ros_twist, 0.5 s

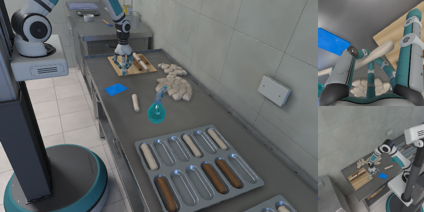R 503 195 844, 1 1 -100, 100 1 1, 23, tips 0 -20 146, 105 -35 136, 11 15 146, -11 15 147, -99 -32 140. Base. Camera 124 -1034 1467, 38 72 -58, 91 -42 8

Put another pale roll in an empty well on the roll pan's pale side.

twist: {linear: {x: -0.099, y: -0.274, z: 0.001}, angular: {x: 0.00, y: 0.00, z: -0.02}}
gripper: {position: 0.008}
thumb: {thumb_x: 0.000, thumb_y: 0.000, thumb_z: 0.000}
index: {index_x: 0.000, index_y: 0.000, index_z: 0.000}
middle: {middle_x: 0.000, middle_y: 0.000, middle_z: 0.000}
ring: {ring_x: 0.000, ring_y: 0.000, ring_z: 0.000}
little: {little_x: 0.000, little_y: 0.000, little_z: 0.000}
cmd_vel: {linear: {x: 0.000, y: 0.000}, angular: {z: 0.000}}
